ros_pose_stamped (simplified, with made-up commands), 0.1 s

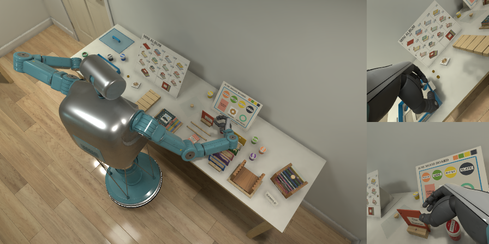R 456 -459 915, 15 86 -50, 99 -17 0, 17, tips 15 31 125, 22 63 126, 4 63 125. L 323 361 973, 0 0 -100, -96 29 0, 16, tips 17 -25 106, 17 -69 108, 7 -44 74. Base. Camera -408 -696 2438, 43 24 -87, 50 -86 1
right_pose: {position: {x: 0.4563, y: -0.4589, z: 0.9151}, orientation: {x: -0.663, y: -0.556, z: -0.382, w: 0.324}}
right_gripper: {position: 0.0174}
right_thumb: {thumb_x: 0.0146, thumb_y: 0.0306, thumb_z: 0.1246}
right_index: {index_x: 0.0216, index_y: 0.0630, index_z: 0.1258}
right_middle: {middle_x: 0.0041, middle_y: 0.0630, middle_z: 0.1253}
left_pose: {position: {x: 0.3233, y: 0.3607, z: 0.9727}, orientation: {x: 0.595, y: -0.804, z: -0.002, w: 0.001}}
left_gripper: {position: 0.0159}
left_thumb: {thumb_x: 0.0173, thumb_y: -0.0252, thumb_z: 0.1061}
left_index: {index_x: 0.0170, index_y: -0.0685, index_z: 0.1076}
left_middle: {middle_x: 0.0066, middle_y: -0.0437, middle_z: 0.0740}
base: {forward: 0.0000, left: 0.0000, turn_left: 0.000}

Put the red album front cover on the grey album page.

right_pose: {position: {x: 0.4590, y: -0.4439, z: 0.9050}, orientation: {x: -0.664, y: -0.558, z: -0.380, w: 0.322}}
right_gripper: {position: 0.0171}
right_thumb: {thumb_x: 0.0147, thumb_y: 0.0305, thumb_z: 0.1246}
right_middle: {middle_x: 0.0041, middle_y: 0.0631, middle_z: 0.1253}
left_pose: {position: {x: 0.3234, y: 0.3608, z: 0.9726}, orientation: {x: 0.595, y: -0.804, z: -0.002, w: 0.001}}
left_gripper: {position: 0.0158}
left_thumb: {thumb_x: 0.0173, thumb_y: -0.0253, thumb_z: 0.1061}
left_index: {index_x: 0.0169, index_y: -0.0684, index_z: 0.1077}
left_middle: {middle_x: 0.0066, middle_y: -0.0439, middle_z: 0.0736}
base: {forward: 0.0000, left: 0.0001, turn_left: 0.000}
